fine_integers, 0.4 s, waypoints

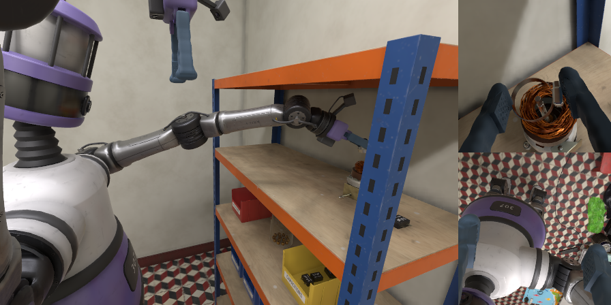R 298 -80 317, 0 0 -100, 0 -100 0, 100. L 778 -84 155, 84 -37 -41, -40 -92 0, 48. Camera 244 -479 286, 33 91 -27, 94 -34 1
29775,-8008,31702,31412,-16,10,10000,77797,-8369,15550,24102,-5007,15657,4846

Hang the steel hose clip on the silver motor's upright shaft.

29764,-7984,31701,31417,-16,4,10000,78105,-8859,15501,24017,-5074,15664,4266
